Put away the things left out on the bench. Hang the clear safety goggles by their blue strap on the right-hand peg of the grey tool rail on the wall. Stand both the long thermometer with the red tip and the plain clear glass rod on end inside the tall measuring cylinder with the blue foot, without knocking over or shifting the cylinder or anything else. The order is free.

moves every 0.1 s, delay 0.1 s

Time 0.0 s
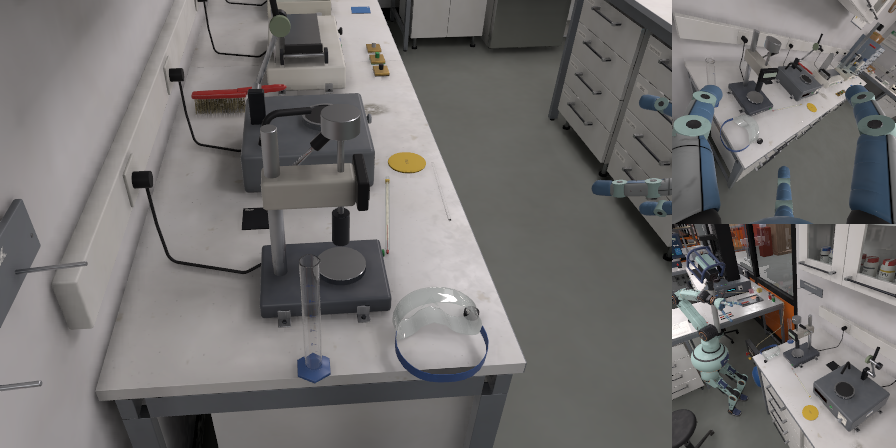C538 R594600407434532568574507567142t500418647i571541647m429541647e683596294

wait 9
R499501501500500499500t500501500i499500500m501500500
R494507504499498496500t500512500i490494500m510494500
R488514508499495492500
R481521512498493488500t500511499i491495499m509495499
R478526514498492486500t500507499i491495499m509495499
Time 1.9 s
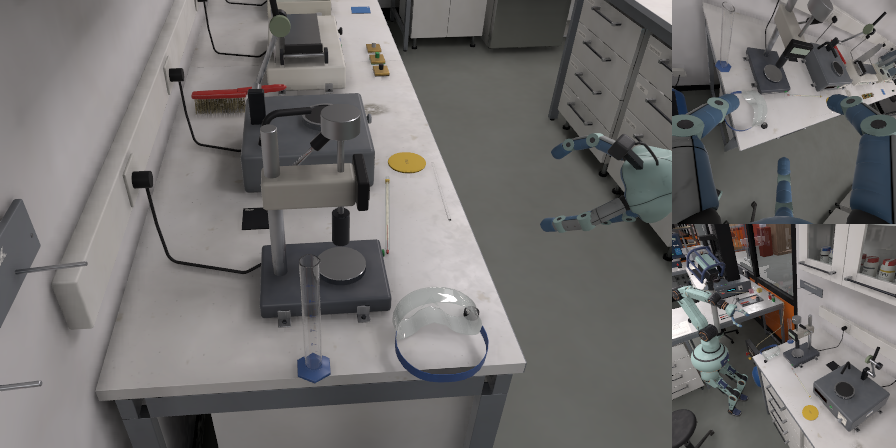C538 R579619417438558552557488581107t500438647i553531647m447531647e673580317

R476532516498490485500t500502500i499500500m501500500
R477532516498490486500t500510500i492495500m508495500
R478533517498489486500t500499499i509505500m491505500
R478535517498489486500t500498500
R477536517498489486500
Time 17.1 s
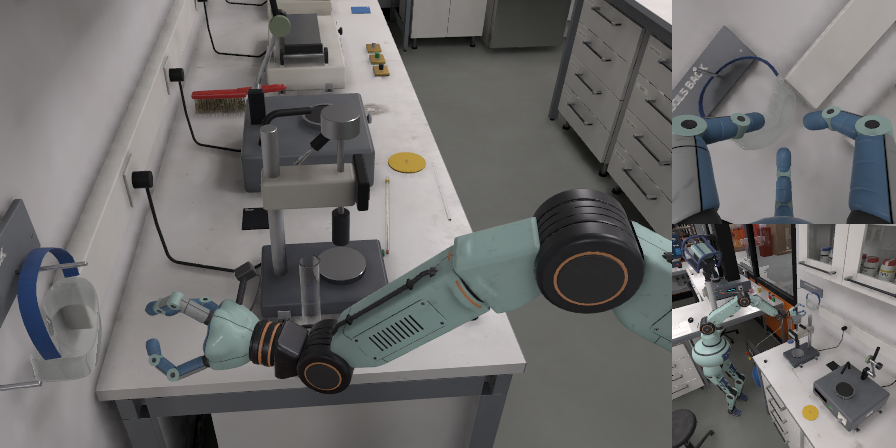C538 R437651395403498523504597525044t500470634i526515634m473515634e566600369

R521473518512502485500t500502499i495497499m505497499
R523472519512501484500t500505500i496498500m504498500
R524472519511500484500t500507500i497498500
R526472520511500485500t500505498i495497497m505497497
R528473521512499485500t500503500i499500500m501499500
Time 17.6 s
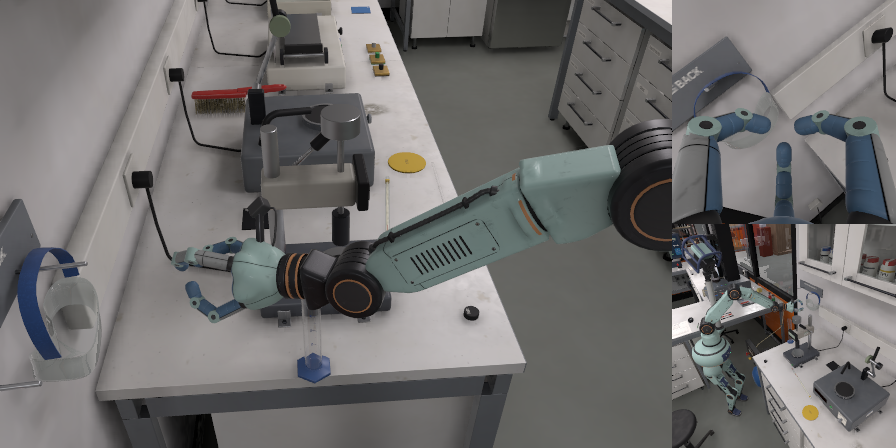C538 R450637405406520528531584545027t500477633i518510633m481511633e582581371

R529473523512498485500t500502498i495497497m506497497
R531473524511498485500t500506497i490494494m510494494
R533473526511497485500t500500501i502501501m499501501
R535474528512495485500
R537475529511494485500
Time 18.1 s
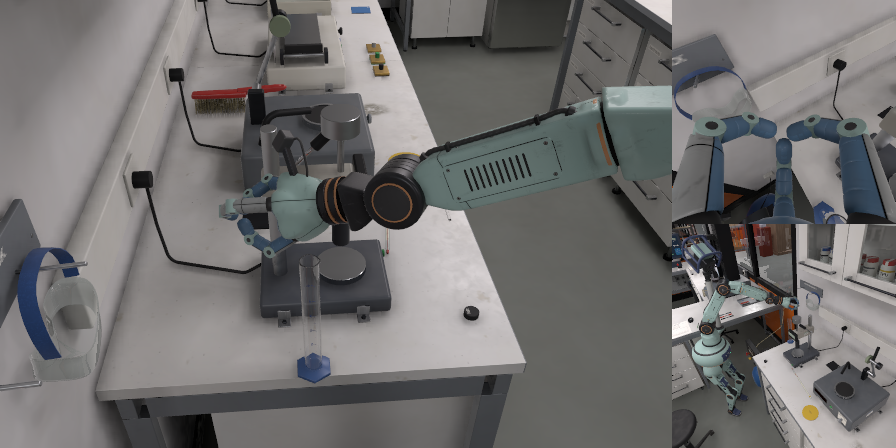C538 R467623417413539531549560563011t500483630i510506628m490506628e598568371

R538476530510493486500t500499501
R539477531511492486500
R541480532511491486500
R541481532511491487500
R541484532511490487500
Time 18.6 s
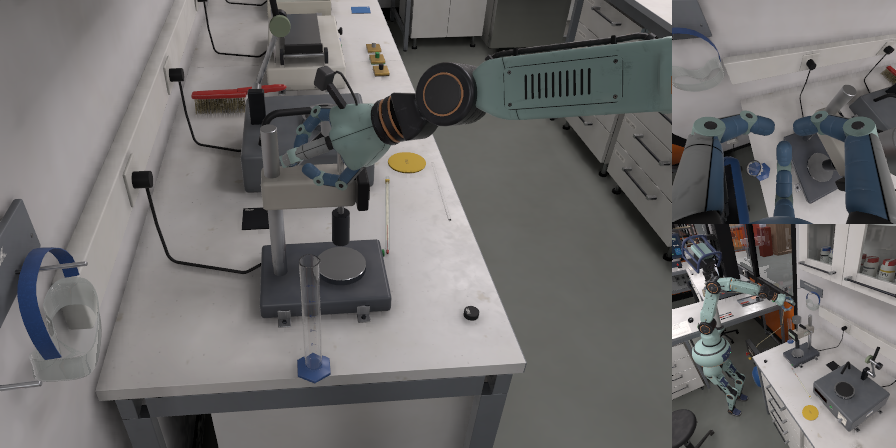C538 R488610433421554529551531580023t500480633i517510632m483510632e612562373

R542487533510490487500
R541490533509489487500
R540494533509489487500
R538500534509489488500
R537506534509488488500
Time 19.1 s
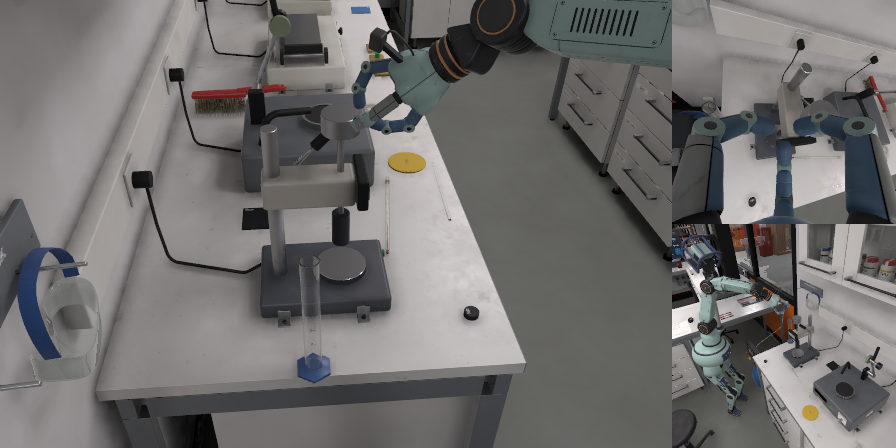C538 R512604450430567525537504593023t500480633i517510632m483510632e619560376

R534513534508487488500
R532519534508487488500
R528525533507487488500
R525528533507487488500
R523533533507486489500
